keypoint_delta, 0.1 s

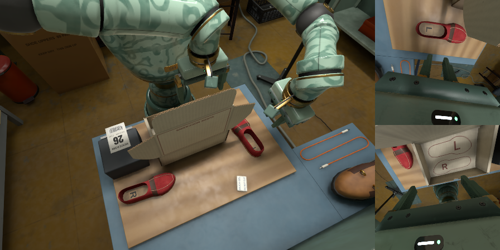R 27 447 356, 0 100 0, -93 0 -38, 110. L 239 505 299, -6 99 11, -34 -12 93, 26. Base. Camera 635, -2 87 49, 100 2 0

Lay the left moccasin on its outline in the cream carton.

R500500500 L493513483511499506486499500 B500500500
